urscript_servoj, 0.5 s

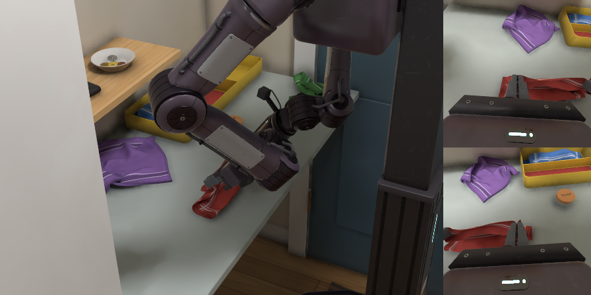R joints 24 23 -119 87 74 -56 50, 322 -63 75, 75 0 -66, 0 -100 0, 2. L joints 41 22 -142 91 74 -67 69, 323 102 75, 75 -1 -66, -1 -100 0, 2. Torso joints 887. Base. Camera -323 1167 995, 42 -72 -55, -88 -48 -3
servoj([0.4196, 0.3997, -2.0726, 1.5158, 1.2970, -0.9760, 0.8790]) # right
rq_move(250) # right
servoj([0.7166, 0.3798, -2.4818, 1.5857, 1.2878, -1.1665, 1.2101]) # left
rq_move(251) # left
set_torso([0.887])
set_base([0.000, 0.000, 0.0000])

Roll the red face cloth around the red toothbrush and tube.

servoj([0.2547, 0.3196, -2.0431, 1.3103, 1.4434, -0.7839, 0.8310]) # right
rq_move(246) # right
servoj([0.2871, 0.4190, -2.0821, 1.3848, 1.4447, -0.7699, 0.8661]) # left
rq_move(246) # left
set_base([0.000, 0.000, -0.0006])
